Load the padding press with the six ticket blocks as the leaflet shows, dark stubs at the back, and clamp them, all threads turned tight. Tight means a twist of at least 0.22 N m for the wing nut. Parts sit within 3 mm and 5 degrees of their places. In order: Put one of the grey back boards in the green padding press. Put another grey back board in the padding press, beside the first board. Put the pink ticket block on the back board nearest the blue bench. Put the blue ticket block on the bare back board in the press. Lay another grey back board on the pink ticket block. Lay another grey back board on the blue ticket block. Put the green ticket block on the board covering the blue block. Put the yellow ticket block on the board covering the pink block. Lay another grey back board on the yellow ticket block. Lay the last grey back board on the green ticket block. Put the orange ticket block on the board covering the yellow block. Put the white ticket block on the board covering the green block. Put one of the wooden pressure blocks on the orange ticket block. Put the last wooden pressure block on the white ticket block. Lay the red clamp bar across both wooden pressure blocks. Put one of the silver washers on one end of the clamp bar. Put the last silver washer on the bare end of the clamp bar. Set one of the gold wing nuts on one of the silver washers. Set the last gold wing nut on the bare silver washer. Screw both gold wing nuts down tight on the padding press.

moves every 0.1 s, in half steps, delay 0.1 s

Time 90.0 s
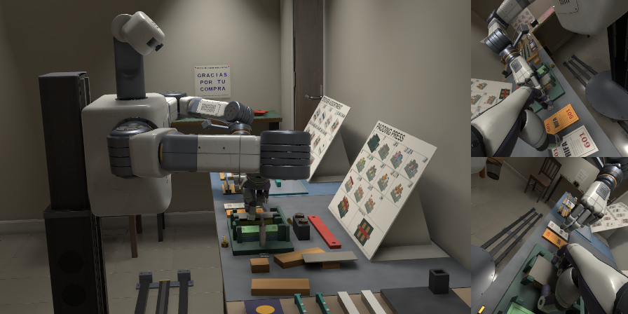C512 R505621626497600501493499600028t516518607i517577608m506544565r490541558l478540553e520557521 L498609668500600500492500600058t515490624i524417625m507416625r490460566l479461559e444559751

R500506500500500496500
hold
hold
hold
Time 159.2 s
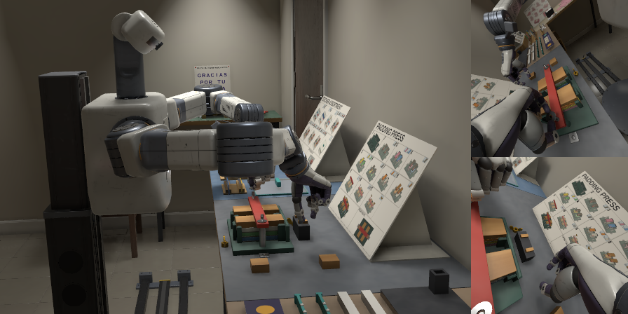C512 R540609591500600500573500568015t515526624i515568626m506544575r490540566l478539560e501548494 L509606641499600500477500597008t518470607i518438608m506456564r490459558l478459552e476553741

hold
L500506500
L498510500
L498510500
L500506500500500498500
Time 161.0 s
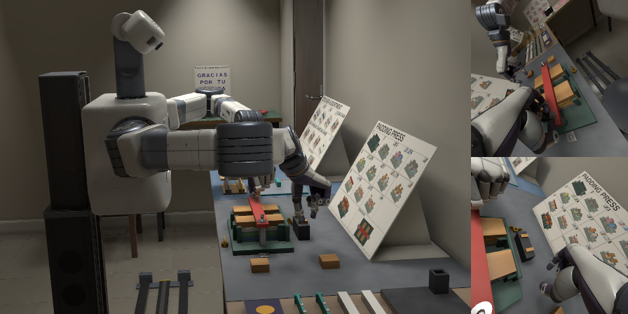C512 R540609591500600500573500568015t515526624i515568626m506544575r490540566l478539560e501548494 L509612641499600500477500597008t518470607i518438608m506456564r490458558l478459552e476555741

L500508500
hold
hold
hold
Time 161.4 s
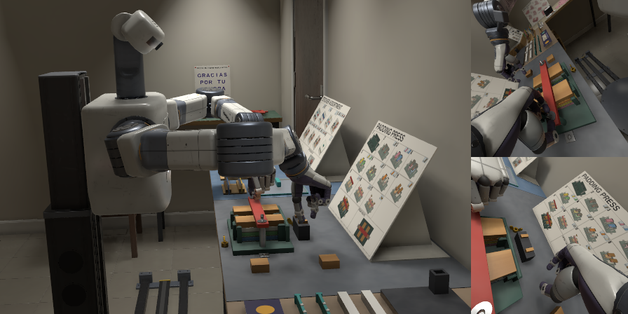C512 R540609591500600500573500568015t515526624i515568626m506544575r490540566l478539560e501548494 L509613641499600500477500597008t518470606i518437609m506456564r490458557l478459552e476556741

Lt499498498i501504498
Lt500499500i500501500
Lt500501500i500499500
Lt500504501i500497500
Lt499506501i499494500
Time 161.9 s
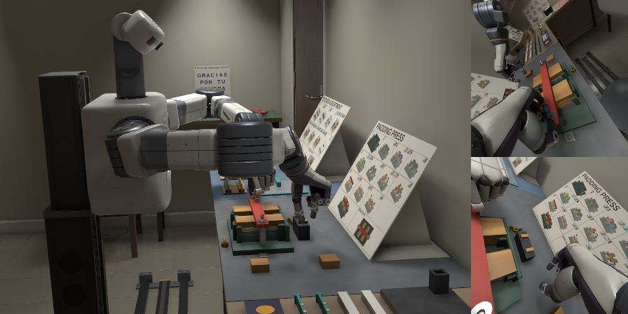C512 R540609591500600500573500568015t515526624i515568626m506544575r490540566l478539560e501548494 L509613641499600500477500597009t517470606i518437609m506456564r490458557l478459552e476556741

Lt499505500i499494499m500501505r500501504l500502502
Lm500500506l501502503
Lm500500506l501502503
R500500502 L500498500m500500505r500500502l500500505
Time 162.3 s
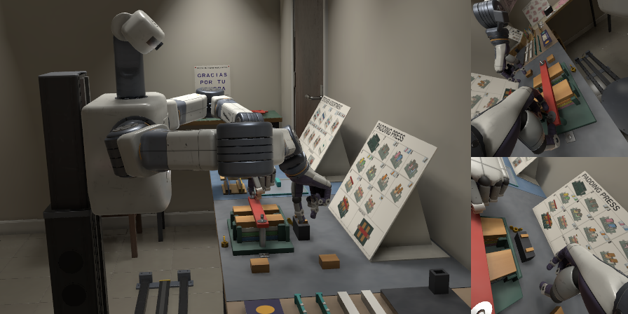C512 R540609591500600500573500568015t515526624i515568626m506544575r490540566l478539560e501548494 L509613641499600500477500597017t517476607i517430608m506456569r490459561l479461555e476556741

R499500514 L500488500m500501504r500500502l500500504
R498500532 L500476502r500500502
R496500560 L497460514500502500500m500500502r500500502
R495500584e558490570 L492454532500506500500r500500502
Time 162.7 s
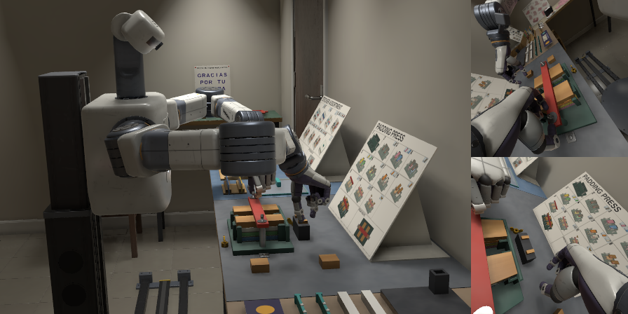C512 R539609594500600500573500568015t515526624i515568626m506544575r490540566l478539560e505547498 L509610641499600500477500597017t516476607i517430608m506457573r490459563l478461559e475554742

R493500606e568490595 L484462561500510500500
R493502616e567490605 L479478585500512500500l500500501
R490508622 L476492591500512500500r500501501
R490514620 L479498581500510500500
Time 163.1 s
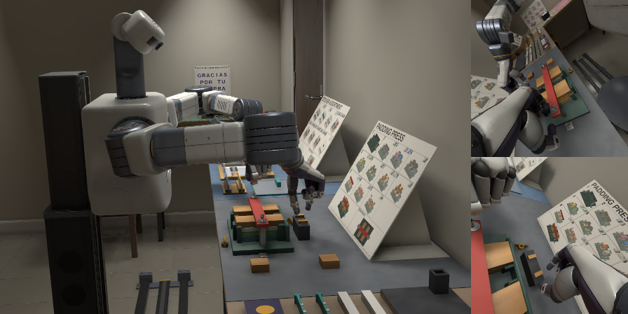C512 R538610614500600500573500568015t515526624i515568626m506544575r490540566l478539560e518546517 L506603653500600500483500599017t516476607i517430608m506457574r490459565l478461559e460555748

R493526608 L484502561500508500500r500501501
R494536590e532522592 L489502541500506500500l501500500
R496542560 L495504522e478498503
R498538530 L499504508e494496502
